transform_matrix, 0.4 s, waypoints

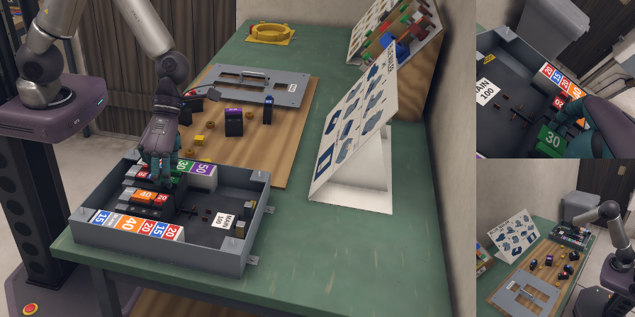R 491 -194 82, 2 0 -100, 3 -100 0, 36, tips 14 20 124, 24 71 126, 6 71 125, -10 43 56, -22 42 51. Base. Camera 844 -919 672, -21 80 -56, 96 26 1
matrix: 1.000 0.025 0.016 0.491 0.025 -1.000 -0.001 -0.194 0.016 0.001 -1.000 0.082; gripper: 0.036; thumb: 0.014 0.020 0.124; index: 0.024 0.071 0.126; middle: 0.006 0.071 0.125; ring: -0.010 0.043 0.056; little: -0.022 0.042 0.051
base: 0.000 0.000 0.000

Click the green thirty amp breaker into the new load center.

matrix: 1.000 0.030 0.009 0.492 0.030 -1.000 -0.001 -0.194 0.009 0.001 -1.000 0.087; gripper: 0.030; thumb: 0.014 0.019 0.124; index: 0.024 0.072 0.126; middle: 0.006 0.072 0.125; ring: -0.011 0.042 0.056; little: -0.021 0.041 0.052
base: 0.000 0.001 0.000
